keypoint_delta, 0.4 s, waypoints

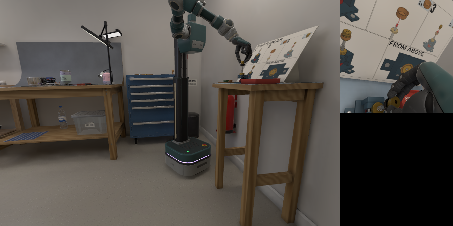R 441 -110 986, 0 100 0, 94 0 -35, 11, tips 13 34 124, 23 58 125, 5 62 126, -10 43 56, -22 42 51. Base. Camera 884, 0 20 98, 100 2 0

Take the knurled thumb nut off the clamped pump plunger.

R499486499512500495493499505t501514495i499494497m501491496r500499500l501500500 B500500500
